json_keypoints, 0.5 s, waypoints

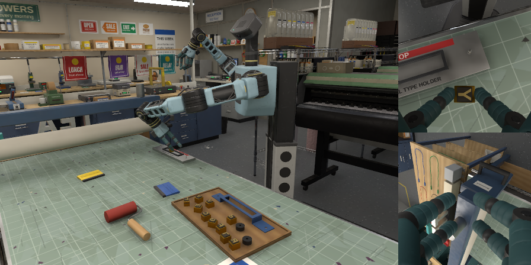R 420 -403 454, 52 -24 -82, -63 54 -56, 18, tips 19 -17 131, 19 17 131, -19 17 131, -19 -17 131. L 448 91 91, -54 -19 -82, -34 94 1, 112, tips 19 92 115, 19 -92 115, -19 -18 132, -19 19 132. Base. Camera 318 1440 514, 0 -97 -26, -100 1 -3
{"right": {"points": [357.9, -374.0, 552.4, 432.5, -413.1, 464.8, 408.4, -392.5, 443.5], "thumb": [18.6, -17.2, 131.3], "index": [18.6, 17.2, 131.1], "middle": [-18.6, 17.2, 131.1], "ring": [-18.6, -16.5, 130.8]}, "left": {"points": [512.5, 113.1, 189.9, 425.4, 152.8, 92.1, 469.9, 28.9, 90.7], "thumb": [18.6, 92.1, 115.2], "index": [18.6, -92.1, 115.3], "middle": [-18.6, -18.3, 131.7], "ring": [-18.6, 18.6, 131.7]}, "base": [0.0, 0.0, 0.000]}

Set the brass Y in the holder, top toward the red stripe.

{"right": {"points": [357.5, -373.5, 552.6, 432.0, -412.7, 465.0, 408.0, -392.2, 443.7], "thumb": [18.6, -17.4, 130.6], "index": [18.6, 17.1, 131.8], "middle": [-18.6, 17.1, 131.8], "ring": [-18.6, -15.7, 130.2]}, "left": {"points": [487.3, 55.8, 189.2, 420.9, -11.4, 90.0, 552.6, -12.8, 90.4], "thumb": [18.6, 92.5, 115.5], "index": [18.6, -92.1, 114.6], "middle": [-18.6, -7.4, 127.9], "ring": [-18.6, 7.6, 127.9]}, "base": [0.1, -0.1, 0.000]}
